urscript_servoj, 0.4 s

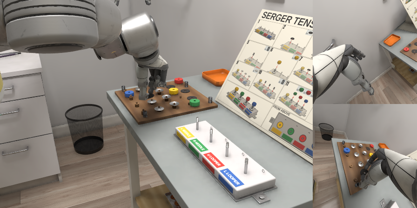R joints 94 70 -96 133 74 -35 41, 538 -102 881, -9 6 -99, 61 79 0, 10, tips 17 32 122, 18 71 123, 7 47 73, -11 45 65. L joints 62 77 -23 123 78 -98 55, 584 339 1087, 0 0 -100, -100 0 0, 104, tips 9 10 133, 25 -112 135, 6 -113 135, -11 -113 131. Torso joints 572. Base. Camera 381 -900 1222, 20 89 -41, 97 -24 -4
servoj([1.6364, 1.2278, -1.6805, 2.3150, 1.2838, -0.6052, 0.7074]) # right
rq_move(230) # right
set_thumb([0.017, 0.032, 0.122]) # right
set_index([0.018, 0.071, 0.123]) # right
set_middle([0.007, 0.047, 0.073]) # right
set_ring([-0.011, 0.045, 0.065]) # right
servoj([1.0802, 1.3467, -0.4048, 2.1505, 1.3698, -1.7083, 0.9586]) # left
rq_move(0) # left
set_thumb([0.009, 0.010, 0.133]) # left
set_index([0.025, -0.112, 0.135]) # left
set_middle([0.006, -0.113, 0.135]) # left
set_ring([-0.011, -0.113, 0.131]) # left
set_torso([0.572])
set_base([0.000, 0.000, 0.0000])

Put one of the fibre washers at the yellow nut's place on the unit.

servoj([1.6896, 1.3697, -1.7017, 2.1549, 1.6501, -0.6110, 0.2271]) # right
rq_move(255) # right
set_thumb([0.017, 0.036, 0.121]) # right
set_index([0.019, 0.068, 0.122]) # right
servoj([1.0826, 1.3458, -0.4057, 2.1487, 1.3701, -1.7100, 0.9577]) # left
set_base([0.000, 0.000, 0.0002])
